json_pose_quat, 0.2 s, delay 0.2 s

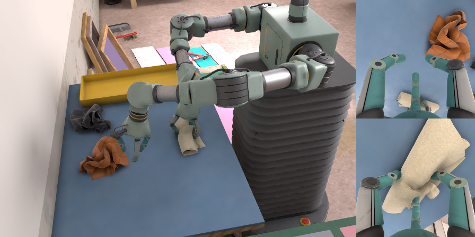R 452 58 16, 7 0 -100, -100 -3 -7, 65, tips 0 -42 147, 35 22 146, -32 20 146. L 670 231 111, 24 0 -97, 87 -45 21, 49, tips 0 32 147, 28 -16 146, -28 -16 146. Base. Camera 619 1151 961, -10 -78 -62, -98 16 -5
{"right": {"position": [0.452, 0.058, 0.016], "rotation": [0.022, -0.717, 0.696, -0.026], "gripper": 0.065, "thumb": [0.000, -0.042, 0.147], "index": [0.035, 0.022, 0.146], "middle": [-0.032, 0.020, 0.146]}, "left": {"position": [0.670, 0.231, 0.111], "rotation": [0.063, 0.846, 0.520, 0.101], "gripper": 0.049, "thumb": [0.000, 0.032, 0.147], "index": [0.028, -0.016, 0.146], "middle": [-0.028, -0.016, 0.146]}, "base": [0.000, 0.000, 0.000]}

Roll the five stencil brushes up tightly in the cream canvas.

{"right": {"position": [0.452, 0.057, 0.015], "rotation": [0.024, -0.717, 0.696, -0.025], "gripper": 0.064, "thumb": [0.000, -0.040, 0.147], "index": [0.036, 0.020, 0.146], "middle": [-0.033, 0.019, 0.146]}, "left": {"position": [0.670, 0.231, 0.110]}}
